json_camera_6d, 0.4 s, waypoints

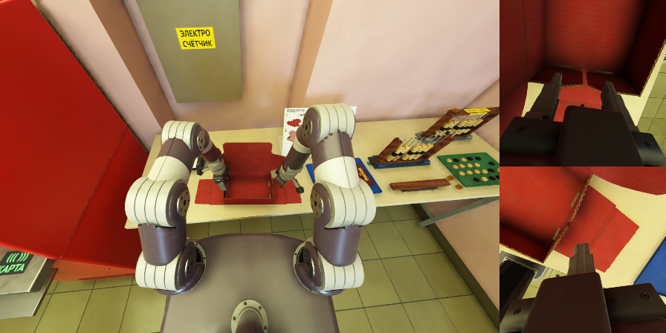R 157 81 831, -2 40 92, 73 -62 29, 0. L -131 85 876, 10 58 81, -3 82 -58, 60. Base. Head 0 54. Camera 848, 0 -58 -81
{"right": {"position": [0.157, 0.081, 0.831], "rotation": [-0.686, -0.671, 0.279, 0.727, -0.624, 0.286], "gripper": 0.000}, "left": {"position": [-0.131, 0.085, 0.876], "rotation": [0.995, -0.037, -0.097, -0.026, 0.816, -0.577], "gripper": 0.060}, "base": [0.000, 0.000, 0.000], "head": [0.001, 0.949]}

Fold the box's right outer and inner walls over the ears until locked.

{"right": {"position": [0.247, 0.074, 0.873], "rotation": [-0.333, -0.931, 0.153, 0.941, -0.339, -0.017], "gripper": 0.000}, "left": {"position": [-0.132, 0.090, 0.880], "rotation": [0.994, -0.039, -0.099, -0.026, 0.812, -0.583], "gripper": 0.060}, "base": [0.000, 0.000, 0.000], "head": [-0.008, 0.939]}
